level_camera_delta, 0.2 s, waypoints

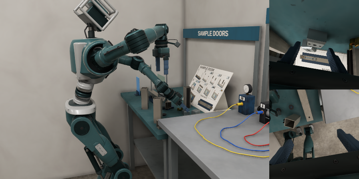R 135 213 1346, 0 100 0, 24 0 -97, 110. L 306 502 1587, 71 71 6, -8 0 100, 67. Base. Camera 546, -1 22 97, 100 4 0

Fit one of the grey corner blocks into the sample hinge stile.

R500500500 L500518500500500500500
